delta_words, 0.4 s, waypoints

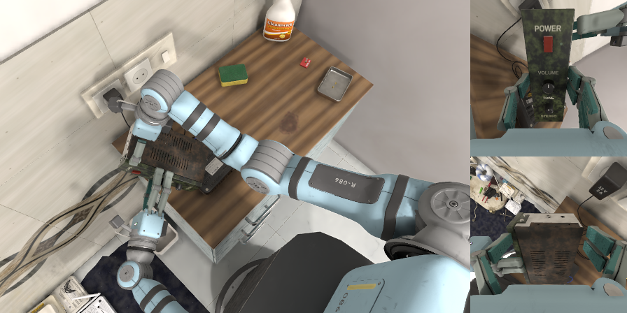R -199 708 347, -39 92 3, 13 2 99, 120. L -163 781 267, 12 2 99, 53 -85 -4, 65. Camera 952, 4 92 39, 100 -4 0

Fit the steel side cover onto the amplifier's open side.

R up 17 near 2 tipaway 0 L right 1 up 4 near 1 tipaway 1 close 9
